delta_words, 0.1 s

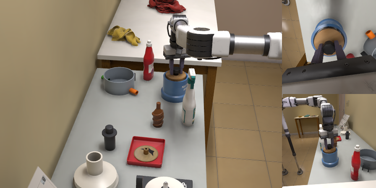R 162 865 1518, 1 100 0, -98 1 -20, 31. Base. Camera 989, 1 54 84, 100 -1 0

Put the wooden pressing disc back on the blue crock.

R down 2 cw 1 open 11 B500500500
